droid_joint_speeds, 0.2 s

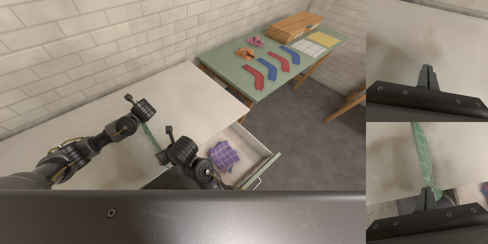R joints 5 -4 -55 123 5 -101 18, 328 81 969, 28 39 -88, 57 -81 -17, 2. L joints 33 26 -57 111 12 -110 73, 535 231 968, 46 38 -80, 58 -81 -6, 2. Torso joints 869. Base. Head 0 57. Camera 120 0 1551, 54 0 -84, 0 -100 0

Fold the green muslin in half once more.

[0.00, 0.04, 0.03, 0.03, 0.00, -0.05, -0.03, 1.00, 0.02, -0.10, -0.02, -0.09, -0.01, -0.03, 0.00, 1.00, 0.000, 0.000, 0.000, 0.00, 0.00, 0.00]
